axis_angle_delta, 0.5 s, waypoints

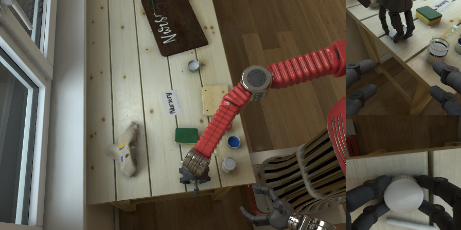R 623 -1 15, 0 0 -100, 100 -8 0, 33, tips 19 -24 146, 18 25 146, -18 26 146, -18 -25 146. L 444 126 110, 63 -56 -54, -67 -74 -1, 72, tips 19 44 147, 18 -43 146, -18 -44 147, -18 44 147. Camera 699 234 1167, -2 -41 -91, -99 12 -3

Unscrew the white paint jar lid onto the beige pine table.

right position: -1.7 -0.7 7.4; rotation: 0.92 -0.24 -0.30 7.8; gripper: 5.8; thumb: -0.1 -1.5 0.0; index: 0.0 1.4 0.0; middle: 0.0 1.3 0.0; ring: 0.0 -1.4 0.1
left position: 0.0 0.0 0.0; rotation: -0.52 -0.44 -0.74 0.1; gripper: 7.1; thumb: 0.0 0.0 0.0; index: 0.0 0.0 0.0; middle: 0.0 -0.1 0.0; ring: 0.0 0.1 0.0
